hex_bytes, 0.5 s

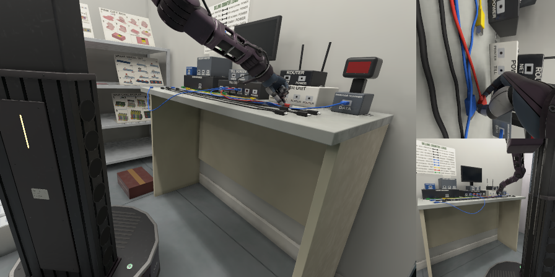R 274 78 691, 53 76 -37, 57 0 82, 7, tips 12 26 104, 13 55 105, 5 37 61, -8 34 53, -18 33 49. Base. Camera 939, 2 31 95, 100 -6 0

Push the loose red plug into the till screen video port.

79077F610770802753FFF7F67918217F08678208018017D88018007E18008017E2800800800
